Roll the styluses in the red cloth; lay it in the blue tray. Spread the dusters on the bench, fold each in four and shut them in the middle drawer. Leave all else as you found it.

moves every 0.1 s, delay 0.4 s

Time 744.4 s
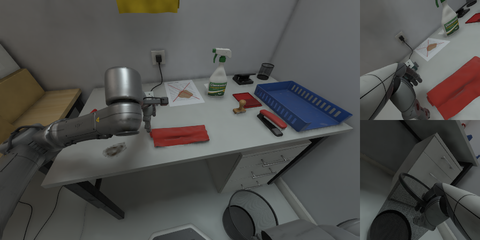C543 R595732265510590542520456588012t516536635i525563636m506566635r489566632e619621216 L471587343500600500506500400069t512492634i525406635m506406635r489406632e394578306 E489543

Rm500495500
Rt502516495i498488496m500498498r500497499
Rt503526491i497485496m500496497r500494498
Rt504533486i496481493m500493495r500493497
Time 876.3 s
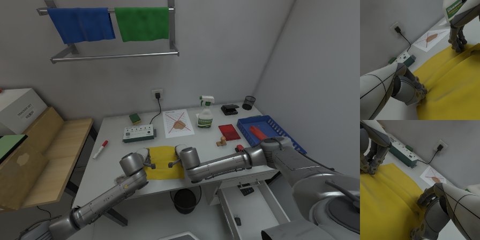C543 R499676353499600503476497597066t512509634i525591635m506592636r489592632e592606319 L452676348500600503503503400000t518453634i527448635m506446636r489448631e394631254 E489543

Lt503473487
Lt503473487
R500500499 Lt503473487
R500501499t500501501 L500501499t503473487
Lt503473487
Lt503473487
Rt500501500 Lt503473487
Lt503473487
Lt503473487
Lt503473487
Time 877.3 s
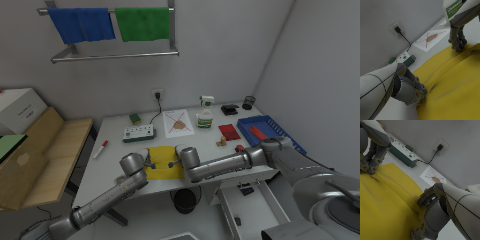C543 R499676353499600503476497597065t512510634i525591635m506592636r489592632e592606319 L452676348500600503503503400000t518453634i527448635m506446636r489448631e394631254 E489543

Rt500497500i500504501m500504500r500503500 Lt502476489i495513494m500507496r500498501
Rt499493500i500507501m500507500r500507500 Lt500494496i498502499m501495499r500491501
Rt498488499i500510500m500510499r500510500 Lt497515500i499482501m501483500r500479502
Rt497483499i500510500m500511500r500511500 Lt496523501i498476500m500480500r500477500
Rt497481498i499508500m500511500r500511500 Lt496526502i498474499m500483500
Rt498484496i499506500m500509500r500508500 Lt496522500i497480498m500486500r500491499
R500501499i500505500 Lt497516499i498492500m500492500r500494499
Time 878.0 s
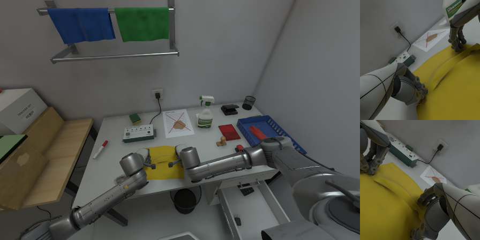C543 R499676353499600503476497597070t512509634i525595636m506595636r489596632e592606319 L452676348500600503503503400000t518452633i529448635m506445635r489445632e394631254 E489543

Rt500497499 Lt498511499i500499501m500496500
R500500499t501506503 Li501503501r500498500
R500501499 Lt500502500
Rt501510503i500498500m500498500r500497500 Lt500499500i500501500
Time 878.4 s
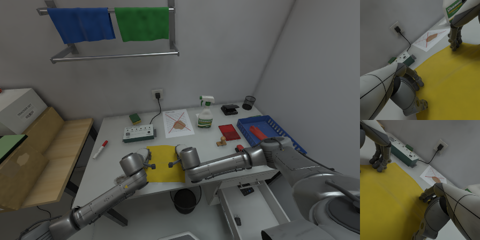C543 R499676353499600503476497597104t508487632i525607636m506609636r489609632e592606319 L452676347500600503503503400039t514477634i525420635m507423635r489423632e394631254 E489543

R500502500t501515504i500495501m500496500r500494500 Lt501495501
R500501500t500512503 Lt501493501
Rt500509502r500496500 Lt501494501
Rt500505501i500500499r500497500 Lt501496500
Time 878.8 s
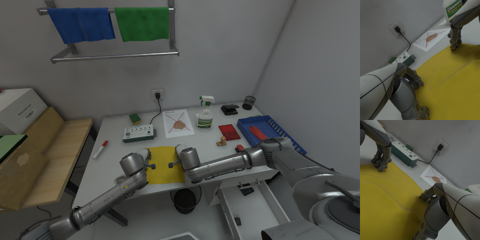C543 R499677353499600503476497597104t508486632i525610636m506611635r488611632e592606319 L452676347500600503503503400052t512487633i525419635m507419635r489419631e394631254 E489543

R501501500t500503501 Lt501497500
Rm500499500 Lt501497500
Rr500499500
Rt500500499i500503500m500503500r500507500
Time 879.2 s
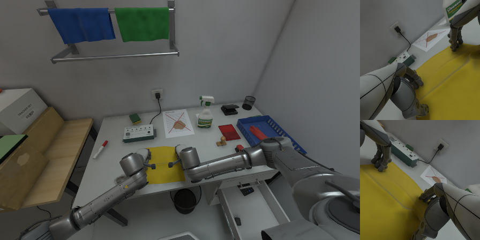C543 R499677353500600502476498597098t509493634i525606636m506607635r489605632e592606319 L452676348500600503503503400046t513482634i525419635m507419635r489419631e394631255 E489543

Rt500499500i500504500m500504500r500509500
Rt500499500
hold
hold
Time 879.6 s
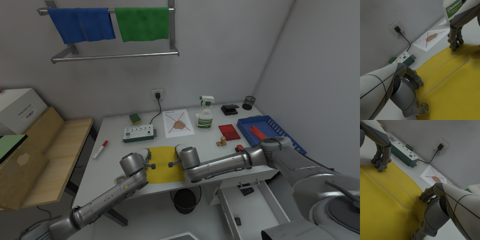C543 R499676353499600502476498597097t509493634i525606635m506607635r489603632e592606319 L452676348500600503503503400044t514479634i525419635m507419635r489419631e394631255 E489543

hold
R500500499499500499500
R500500499497500499500
R500499500496499499500
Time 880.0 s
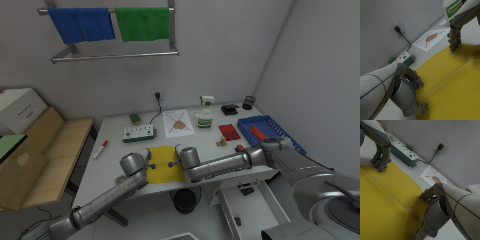C543 R499676353499600502476498597103t509491634i525611635m506610635r489611632e592606319 L452676347500600503503503400043t514479634i525419635m507419635r489419631e394631254 E489543

R501499500495499499500
Lt500500499
R500500499
Lt500501500
hold
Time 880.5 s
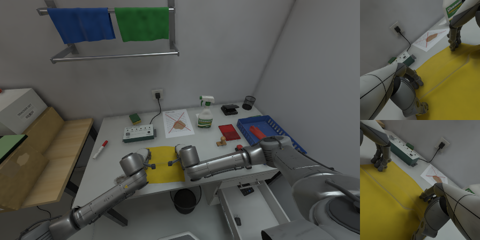C543 R499676353501600499476501597103t509492634i525610635m506611635r489611632e592605320 L452676347500600503503503400043t514478634i525419635m507419635r489419631e394631254 E489543

Rm501500501
R500501499
R500502499
R500502501
R499502504m500500501
R499502506
R499502506
R500501506
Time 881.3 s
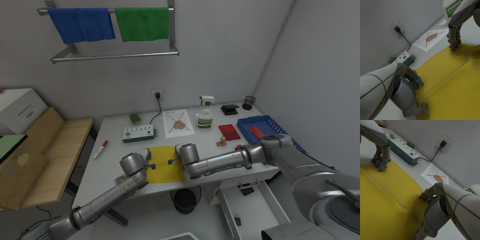C543 R499676354501600497476503597103t509492634i525610635m507611635r489611632e591604321 L452676348500600503503503400044t514479634i525419635m507419635r489419631e394631254 E489543

R500501506m500503500
R500502506m500503500
R500502506m500503500
R500501506m500503500
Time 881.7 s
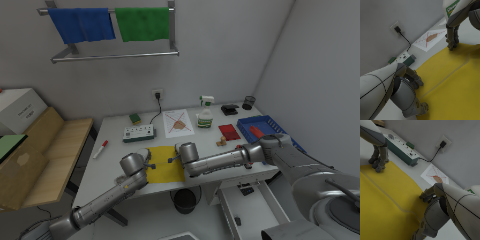C543 R499676356501600497476503597102t509492634i525610635m507608636r489611632e591604321 L452676348500600503503503400044t514479634i525419635m507419635r489419631e394631255 E489543

R500501505m500503500
R500501503m500503500
hold
hold
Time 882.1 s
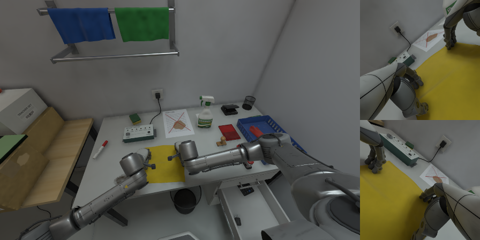C543 R499676359501600497476503597102t509492634i525610635m507610635r489611632e590603322 L452676348500600503503503400044t514479634i525419635m507419635r489419631e394631255 E489543

hold
R501498499 L500497500
R501495499 L500494500
R500493500 L500492499
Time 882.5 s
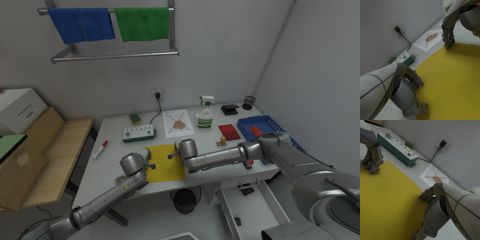C543 R499676360501600497475504597103t509492634i525610635m507611635r489611632e590603322 L452676348500600503503503400044t514479634i525419635m507419635r489419631e394631254 E489543

R500492499t500502500i500498500m500499500r500499500 L500491499t500502500i500498500m500498500r500498500
R499491494501501500500t501505500i500494500m500495500r500496500 L500491499t499505500i500495500m500495500r500494500
R499491490502502500500t501508500i500491500m500491500r500493500 L499491500499501500500t499509500i500491500m500492500r500491500
R499492488502502500500t502510500i500490500m500489500r500490500 L499492500499502500500t499508500i500492500m500492500r500492500
R499492487502502501500t502510500i500490500m500489500r500490500 L499491500499502500500m500495500
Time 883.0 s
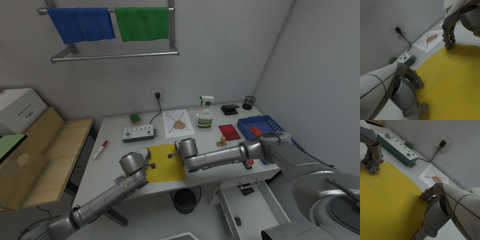C543 R499674360501600496476504597104t509492634i525610635m507613636r489611632e590602322 L452674347500600503503503400044t514479634i525419635m507419635r489419631e394631254 E489543

R498493487502502501500t502510500i500490500m500489500r500489500 L499491499499502500500
R499493488t501505500i500495500m500495500r500491500e499501500 L499492499
R499495492501501500500t501505500i500496500m500495500r500496500e498499501 L499495500
Rt500502500i500499500m500499500r500497500
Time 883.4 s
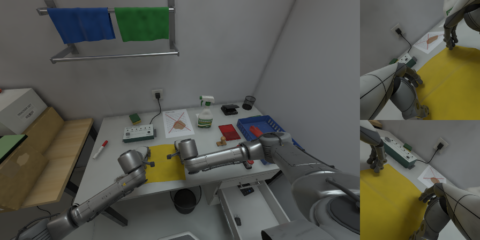C543 R499671357501600498478502597086t510500634i525601635m507604635r489604632e591602322 L452671348500600502502502400059t512487634i525411635m507411635r489410631e393629256 E489543

Rt500508500i500495500m500497500
Rt500501500i500499500m500498500
R500500499
R500504500i500502500m500499500 L500504499
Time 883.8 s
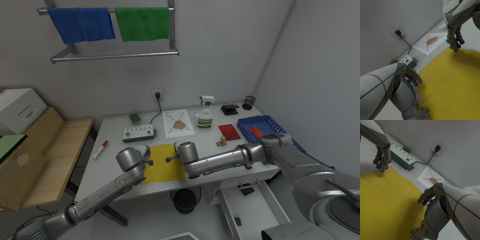C543 R498669353500600500480500598068t512509634i525592635m507595635r489593632e591603321 L452669348500600501500501400063t512489634i525410635m507409635r489409631e391628257 E489543

R500509500 L500509500
R500511500 L500511501500499500500
R500511500 L501511501
R500511500 L501511500500499500500
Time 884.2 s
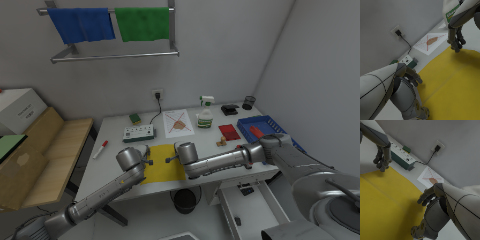C543 R498669353500600500480500598062t512513634i525589635m507592636r489591632e591604321 L452669348500600501500501400063t512489634i525410635m507409635r489409631e391628257 E489543

R500510500 L500510500
R500506499 L500506500
hold
hold
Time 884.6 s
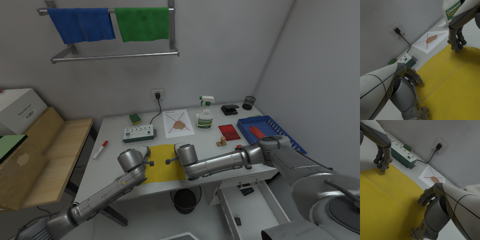C543 R498673353500600500480500598063t512511634i525590635m507591636r489591632e590606320 L452673348500600501501501400063t512489634i525410635m507409635r489409631e393629256 E489543

Rm500499500
hold
R500501499 L500500500
R500503499 L500501500
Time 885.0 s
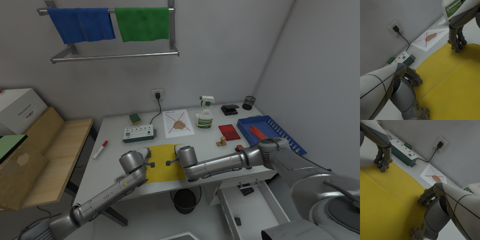C543 R498676353500600500480500598063t512511634i525591635m507591636r489591632e590607319 L452676349500600501501501400063t512489634i525410635m507409635r489409631e394630256 E489543

R500504499 L500502499
R500505499 L500502499
L500503499
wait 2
R500504499t501504500i500497500m500497500r500497500 Lt501495500i500503500m500503500r500503500
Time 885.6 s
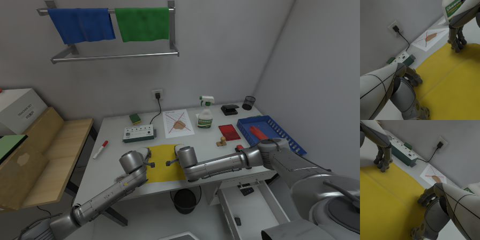C543 R498677354500600501480499598063t512511634i525590635m506591635r489591632e590607319 L452677349500600501501501400063t512489634i525410635m507409635r489409631e394630256 E489543

Rt501505500i500495500m500495500r500495500 Lt501494500i500505500m500505500r500505500
R500503499 Lr500505500
Rt501505500i500495500m500495500r500495500 Li500505500m500505500r500505500
Rt501505500i500495500m500496500r500495500 L500502499i500505500m500505500r500505500
Ri500495500m500496500r500495500 Lt501495500i500505500r500505500
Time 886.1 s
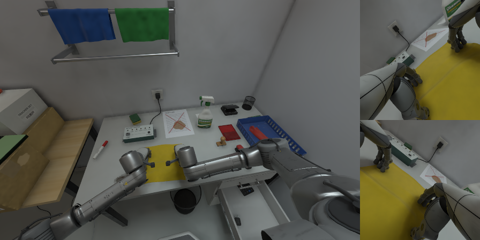C543 R498677354500600501480499598062t512511634i525590635m506590635r489590632e589608319 L452677349500600501501501400062t512488634i525411635m507410635r489410631e394630256 E489543

Rt501505500i500495500m500496500r500494500 Li500505500m500505500r500505500
Ri500495500m500496500r500494500 Lt501495500i500505500m500504500r500505500
Rt501504500i500495500m500496500r500494500 Li500505500m500504500r500505500
Rt501504500i500495500m500496500r500494500 Lt501495500i500505500m500504500r500505500
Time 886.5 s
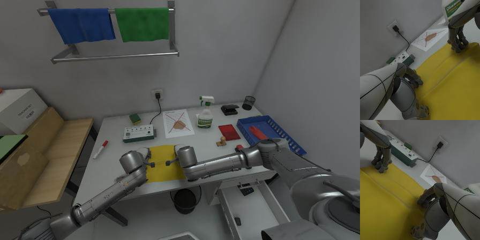C543 R497677354500600501480499598053t513515634i525586635m506584635r489583632e589608319 L452677349500600501501501400053t513485634i525416635m507416635r489417631e394630256 E489543

Rt501504500i500495500m500496500r500494500 Li500505500m500504500r500505500
Rt501504500i500495500m500496500r500494500 Lt501495500i500505500m500504500r500505500
Rt501504500i500495500m500496500r500494500 Lt501495500i500506500m500504500r500505500
Rt501504500i500495500m500496500r500494500 Lt501495500i500506500m500504500r500505500
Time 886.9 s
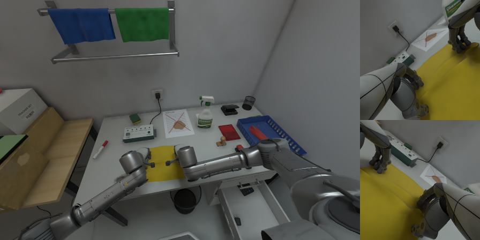C543 R497677354500600501480499598046t513518634i525582635m506579635r489576632e589608319 L452677349500600501501501400045t513482634i525421636m507421635r489423631e394630256 E489543

Rt501504500i500495500m500496500r500494499 Lt501495500i500506500m500504500r500505500
Rt501504501i500495500m500496501r500494499 L499503499t501495500i500506499m500504500r500505500
Rt501504501i500494500m500496501r500494500 Lt501495500i500506499m500504500r500505500
Rt501505500i500494500m500495500 Lt501495500i500505500m500504500r500505500
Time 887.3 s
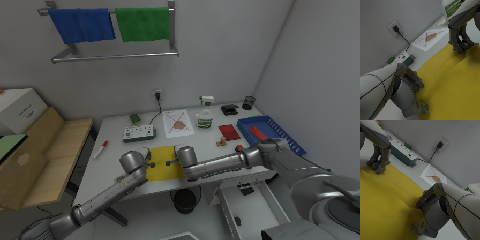C543 R497677354500600501480499598038t514521634i525578635m506574635r489568632e589608319 L452677349500600501501501400035t514478634i525427636m507426635r489429631e394630256 E489543

R501504499t501506500i500494500m500494500r500495500 L500502500t501495500i500504500m500504500r500505500
Rt501507500i500494500m500495500r500494500 Lt501494500i500504500m500504500r500506500
Rt501506500i500494500m500495500r500494500 L500503500t501494500i500505500m500504500r500506500
R501503499t501507500i500494500m500495500r500494500 Lt501494500i500504500m500504500r500506500
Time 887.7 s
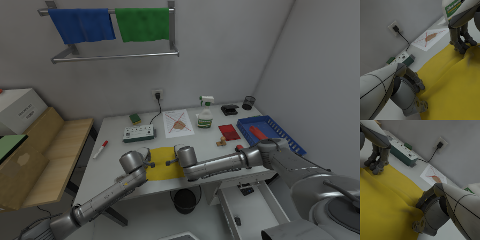C543 R497676354500600500480500598030t514524635i525572636m506569636r489561631e589608319 L452677349500600501501501400026t514475634i525434635m507431635r489436632e394630256 E489543

Rt501508500i500494500m500495500 Lt501493500i500505500m500505500r500506500
Rt501508500i500494500m500495500 Lt501493500i500505500m500505500r500505500
Rt501508500i500494500m500495500 Lt501493500i500505500m500505500
Rt501509499i500493499m500494499 Lt501493499i500505499m500505500
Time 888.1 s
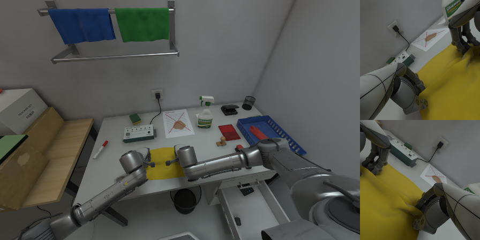C543 R498676354500600500480500598019t515529635i525565636m506563636r489554632e589607319 L452677349500600501501501400017t515471634i525439635m507436635r489443632e394630256 E489543

R501503500t502509499i500493499m500494500 L499502500t501492500i500505499m500505500
Rt501503499i499494499 Lt501493500m500505500
Rt502514496i498494498m500497498 L500503499t501497499i499500500m500501500
Rt503526491i496488495m500494496 L500503499t502484495i497508497m500505498
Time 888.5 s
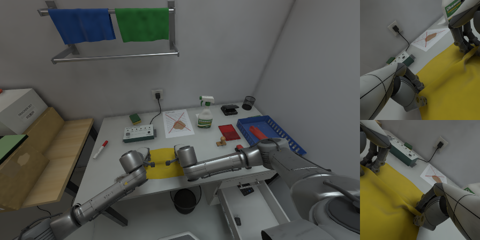C543 R498676354500600500480500598006t516535635i525558636m506556636r489551632e589607320 L452676349500600501501501400006t516466635i525445636m507442635r489448632e394630257 E489543

Rt504535486i496484493m499492495 Lt503473490i496514494m499508496
Rt504533485m499491495 Lt504466486i495517492m499510495
Rt504532486i497483492 Lt504467485
Rt504532486i498482492 Lt504468486i493513493
